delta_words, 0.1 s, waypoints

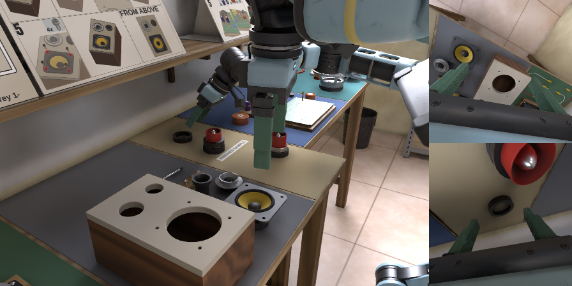R -64 402 1001, -57 82 5, -33 -17 -93, 80. L 76 216 456, 0 100 0, -32 0 -95, 110. Base. Camera 1250, -1 43 90, 100 2 0

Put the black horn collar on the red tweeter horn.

R left 22 down 20 away 8 tipaway 11 ccw 15 tipleft 2 B500500500
